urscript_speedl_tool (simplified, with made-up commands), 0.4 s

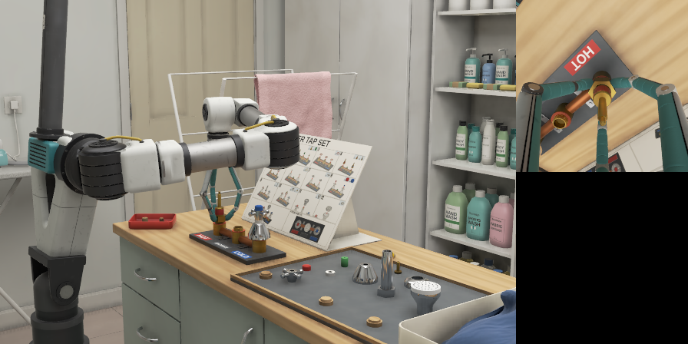R -111 486 1954, 0 100 0, 62 0 78, 29, tips 0 -21 199, 18 10 199, -18 11 199. Base. Camera 1430, 0 18 98, 100 1 0

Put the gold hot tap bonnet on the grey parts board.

speedl(in_tool([0.000, 0.001, -0.005, 0.00, 0.00, -0.01]), a=5)
rq_move(234)
set_thumb([0.000, 0.000, 0.000])
set_index([0.000, 0.000, 0.000])
set_middle([0.000, 0.000, 0.000])
set_base([0.000, 0.000, 0.000])
